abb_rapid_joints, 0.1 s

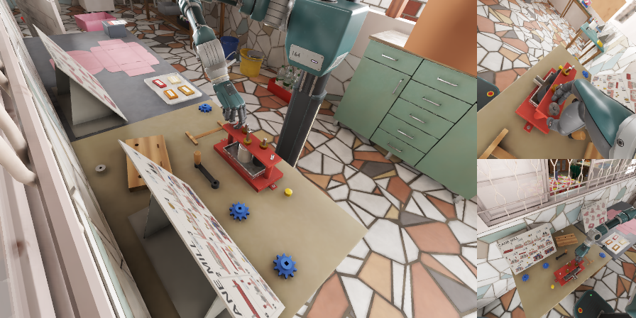R joints 107 48 -125 121 110 -32 -33, 407 -43 121, 0 0 -100, 5 100 0, 36, tips 15 21 124, 24 72 126, 6 72 125, -10 40 66, -21 39 59. Torso joints 712. Base. Camera 913 372 592, -58 -41 -71, -67 74 11
MoveAbsJ [107.4,48.4,-125.4,120.5,109.9,-31.5,-33.2], vmax, fine, tool0;
g_MoveTo 36.0;
Set_thumb [14.7,21.2,124.1];
Set_index [24.2,72.4,125.7];
Set_middle [6.1,72.2,125.0];
Set_ring [-10.0,40.3,65.9];
Set_little [-21.4,39.3,59.5];
Set_torso [711.7];
Set_base [0.0,0.0,0.0];

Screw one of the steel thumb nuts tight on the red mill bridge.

MoveAbsJ [98.2,48.1,-113.4,114.4,118.8,-46.0,-55.3], vmax, fine, tool0;
Set_thumb [14.2,20.8,124.1];
Set_index [24.2,72.9,125.7];
Set_middle [6.1,71.9,125.0];
Set_little [-21.1,39.2,59.0];
Set_torso [710.2];
